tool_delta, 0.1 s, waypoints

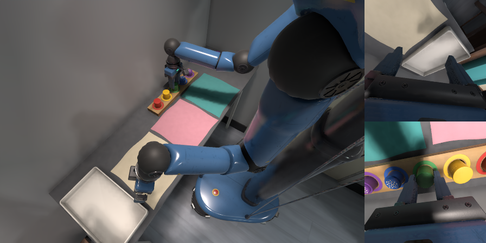R -48 684 719, 0 100 0, -58 0 -82, 37. L -140 590 155, -33 95 0, -2 0 -100, 94. Base. Camera 748, -1 83 56, 100 1 0

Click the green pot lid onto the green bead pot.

R500500497500500500495 L500499500 B500500500
